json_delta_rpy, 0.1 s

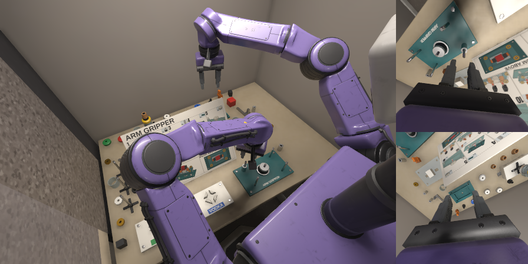R 589 -118 322, 0 0 -100, 51 86 0, 49. L 334 -106 130, 10 -15 -98, 83 56 0, 29. Base. Camera 113 246 747, 55 -33 -77, -58 -81 -7

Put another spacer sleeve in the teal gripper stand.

{"right": {"position": {"x": -0.2, "y": -1.1, "z": 0.5}}, "left": {"position": {"x": 0.0, "y": -0.7, "z": 0.5}}, "base": {"forward": 3.3, "left": 0.0, "turn_left": -1.9}}
